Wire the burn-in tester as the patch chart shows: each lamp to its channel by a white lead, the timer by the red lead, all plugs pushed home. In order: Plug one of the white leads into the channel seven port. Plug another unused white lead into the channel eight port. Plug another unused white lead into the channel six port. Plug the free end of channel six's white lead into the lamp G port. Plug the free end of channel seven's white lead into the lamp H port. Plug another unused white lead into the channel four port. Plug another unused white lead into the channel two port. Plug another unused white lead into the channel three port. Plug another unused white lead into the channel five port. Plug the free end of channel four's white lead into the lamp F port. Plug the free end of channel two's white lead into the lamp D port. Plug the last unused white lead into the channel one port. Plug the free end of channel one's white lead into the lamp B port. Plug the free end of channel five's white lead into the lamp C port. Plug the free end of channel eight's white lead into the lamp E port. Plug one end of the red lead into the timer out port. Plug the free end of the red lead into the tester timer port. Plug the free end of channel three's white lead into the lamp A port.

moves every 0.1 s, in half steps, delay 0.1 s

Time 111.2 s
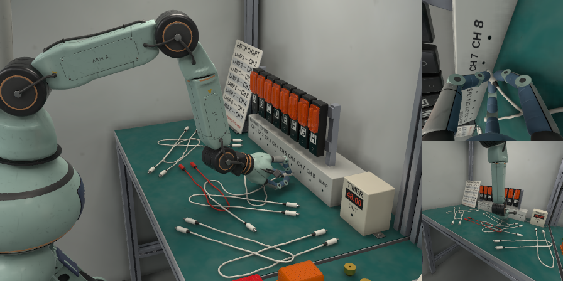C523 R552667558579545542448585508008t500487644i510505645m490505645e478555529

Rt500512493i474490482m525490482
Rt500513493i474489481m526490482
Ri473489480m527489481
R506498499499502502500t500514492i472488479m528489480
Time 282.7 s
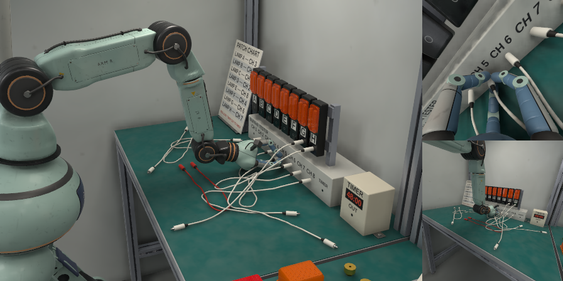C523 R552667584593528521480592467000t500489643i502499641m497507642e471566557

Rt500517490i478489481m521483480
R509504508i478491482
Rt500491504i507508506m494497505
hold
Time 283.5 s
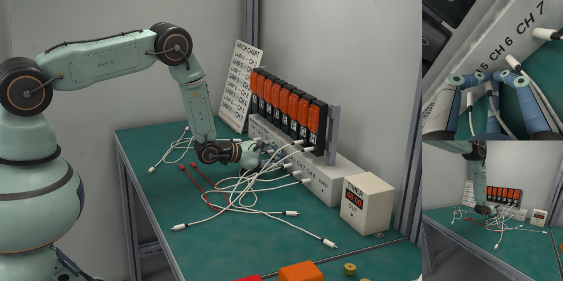C523 R552668584592529526481592466006t500486643i509505646m495506647e472566555

R522504509t500493504m504495499
R526504511498498499500t500493504m505495499
R529504514t500502500i487493492m513490490
R534502514t500512495i476486482m524484479
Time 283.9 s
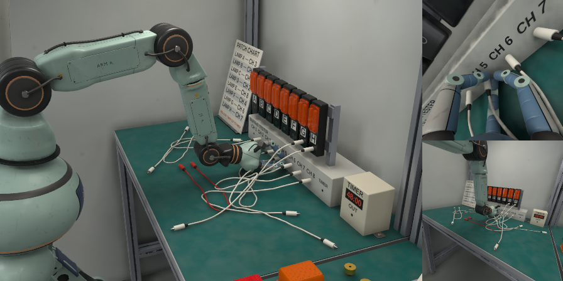C523 R552668584592529527482592465004t500486643i508505646m496505647e473567554

R536502513500500500500t500518490i470483473m531480469
Rt500516492i473488478m529479473
R530506512t500514493
Ri476490482
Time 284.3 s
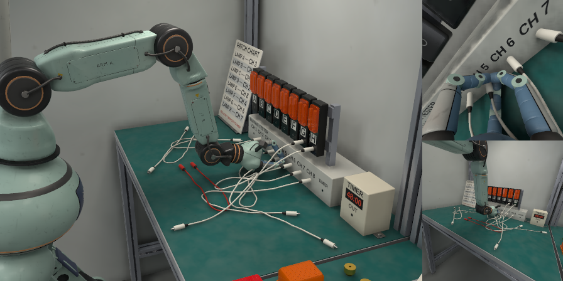C523 R553668584592528527482592465000t500490640i504498641m502508644e473567554

hold
R529506511
R521506508
R511506505
R505506503
R503506502i475491481
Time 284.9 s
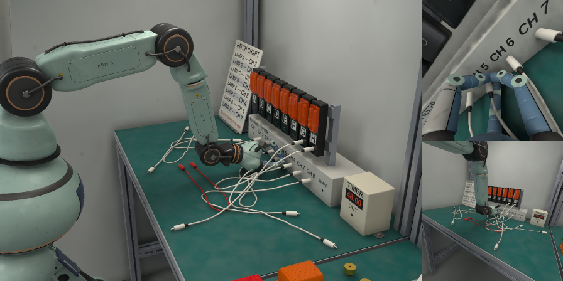C523 R553668584592528527482592466000t500489640i505497642m503507644e473567554

R503506502
Ri474491480
hold
hold
R505506503498494503500
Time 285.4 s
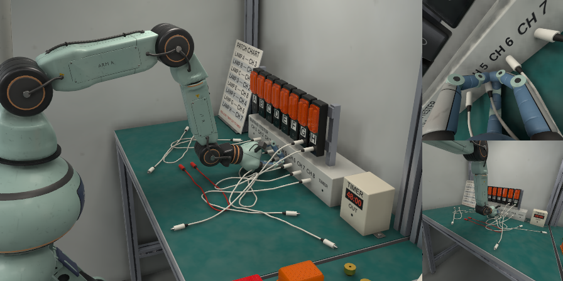C523 R553668584592528527482592465001t500488641i505496642m504507644e473567554

R507506504496488507500
R511508505
R515508507t500512495i478494484m519480480
R518508509t500508497i482496489m515483485
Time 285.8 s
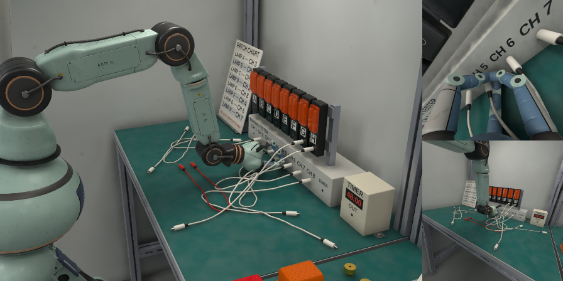C523 R553668584590530531482591463001t500489641i505496642m504507644e473566552

R521508511t500504500i487499493m510485490
R526508511501498503500t500500502i492501497m505488494
R529508514t500496504i497504501m500491498
Rt500495504i497504501
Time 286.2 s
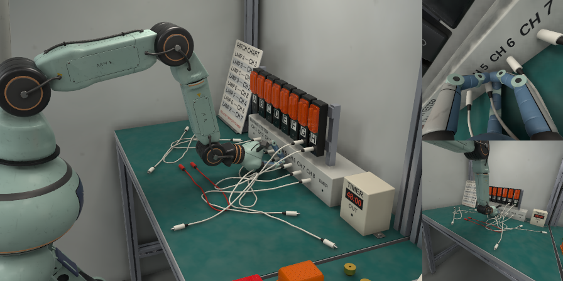C523 R553668584590530532482591464001t500489641i505497642m503508645e473566552

hold
hold
R518508509
R506508506
R499508502
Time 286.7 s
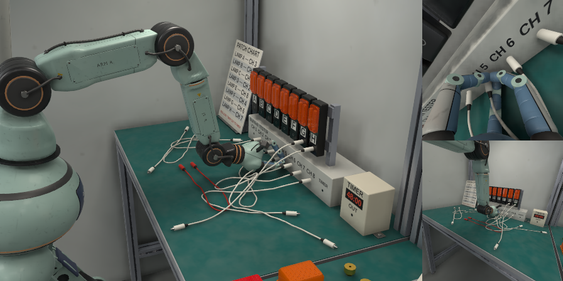C523 R553668584590530532482591464002t500487641i505498643m501508646e474565552

R496508502
R498506503
Rt500499502
hold
hold
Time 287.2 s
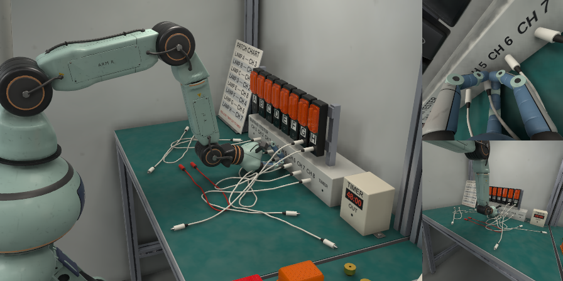C523 R552669583590531532481591464003t500485644i505497643m501507646e474565552

R494506501t500500501i496504499m503491496
R487506499
R480504497i496504500m504491496
R479504496m504491496
